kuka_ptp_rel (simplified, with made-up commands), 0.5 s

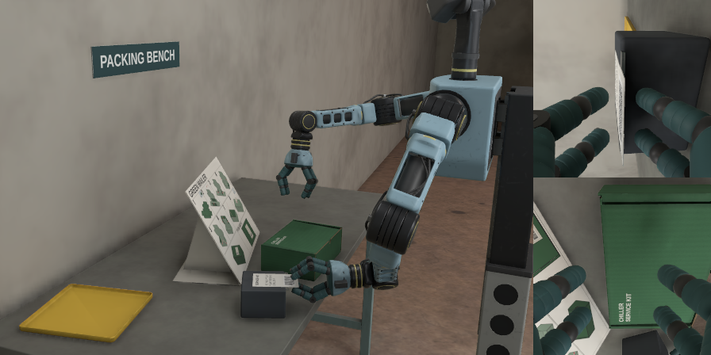R joints 72 28 -81 82 82 -79 -128, 522 -71 974, 0 20 -98, -100 0 0, 52, tips 19 -34 131, 19 34 131, -19 33 131, -19 -33 131. L joints 14 47 -89 99 -60 -97 128, 378 289 856, 91 41 -9, -8 -4 -100, 19, tips 18 18 131, 19 -18 131, -19 -18 131, -19 18 131. Torso joints 792. Base. Camera -101 1591 1493, 38 -89 -26, -92 -40 2

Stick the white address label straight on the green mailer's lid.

R: GRIP(52.0)
L: PTP_REL {A1 -0.02, A2 0.13, A3 0.01, A4 0.13, A5 -0.02, A6 -0.01, A7 0.01}
L: GRIP(0.1)
L: SET_thumb({thumb_x 0.0, thumb_y -8.0, thumb_z 0.0})
L: SET_index({index_x 0.0, index_y 7.4, index_z 0.0})
L: SET_middle({middle_x 0.0, middle_y 7.4, middle_z 0.0})
L: SET_ring({ring_x 0.0, ring_y -7.4, ring_z 0.0})
